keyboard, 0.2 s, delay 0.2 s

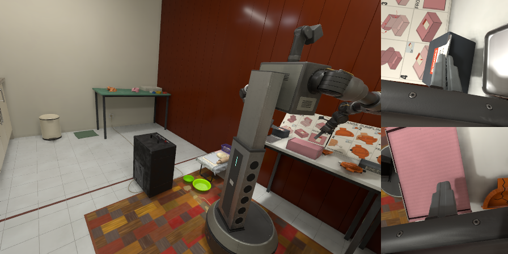R 1032 373 1222, -27 91 32, 77 0 64, 0. L 895 426 1547, 95 30 -6, -31 93 -20, 0. Base. Camera 514, 4 31 95, 99 -12 0

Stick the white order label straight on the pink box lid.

L> a1 r15 s30 q1 x1
